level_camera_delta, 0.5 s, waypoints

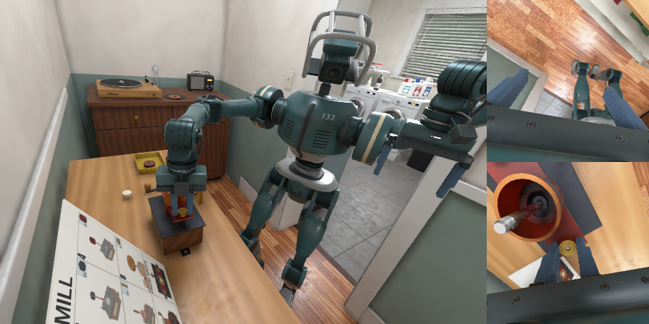R -107 396 442, 1 100 0, 98 -1 20, 25. L 391 213 404, 0 100 0, -82 0 57, 110. Base. Camera 529, 6 47 88, 99 -13 0

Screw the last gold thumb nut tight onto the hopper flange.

R500500500501501500511 L500500500 B500500500
